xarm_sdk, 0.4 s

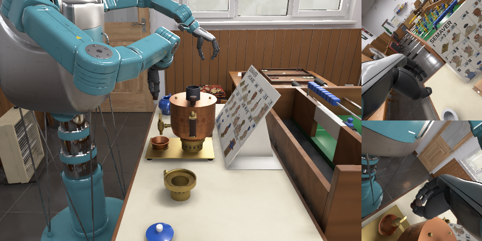R 347 -36 229, -2 6 -100, -36 93 7, 17, tips 15 30 124, 24 62 125, 6 61 125. L 535 338 283, 8 0 -100, -100 1 -8, 28, tips 16 -25 124, 24 -68 125, 6 -68 126. Base. Camera 519 -984 529, -8 91 -40, 100 8 -1
right.set_servo_cartesian([346.5, -35.9, 228.6, 176.0, 0.0, -158.7])
right.set_gripper_position(147)
right.move_thumb(15.2, 30.1, 124.0)
right.move_index(24.2, 62.1, 124.8)
right.move_middle(6.0, 61.4, 125.1)
left.set_servo_cartesian([534.8, 337.6, 282.9, -175.3, -0.1, -90.8])
left.set_gripper_position(246)
left.move_thumb(15.7, -25.4, 124.3)
left.move_index(23.7, -68.3, 125.5)
left.move_middle(6.2, -68.1, 125.5)
base.move(0.0, 0.0, 0.0)

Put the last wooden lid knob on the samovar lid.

right.set_servo_cartesian([345.7, -37.2, 229.0, 176.0, 0.2, -158.7])
right.set_gripper_position(13)
right.move_thumb(17.2, 38.1, 122.0)
right.move_index(23.6, 58.9, 123.8)
right.move_middle(5.9, 57.3, 123.7)
left.set_servo_cartesian([534.0, 336.3, 284.0, -175.3, 0.0, -90.8])
left.set_gripper_position(242)
left.move_thumb(15.5, -25.7, 125.0)
left.move_index(23.6, -67.5, 125.6)
left.move_middle(6.1, -68.2, 125.5)
base.move(4.3, 9.8, 2.5)
